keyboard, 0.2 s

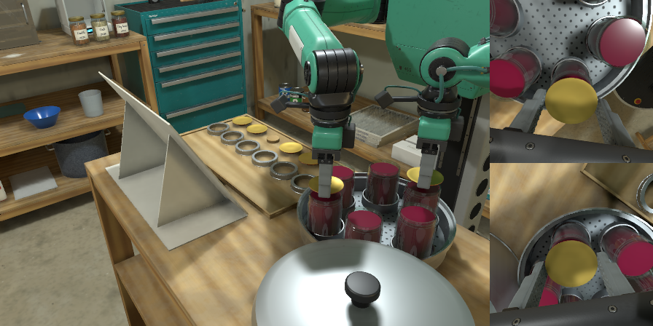R 132 410 654, 0 100 1, 23 -1 97, 64. L 321 410 667, 1 100 0, 40 0 92, 64. Base. Camera 1326, -2 49 87, 100 5 0

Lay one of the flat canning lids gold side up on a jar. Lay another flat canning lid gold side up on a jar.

R> f13 s1 x2 L> d1 f13 x2
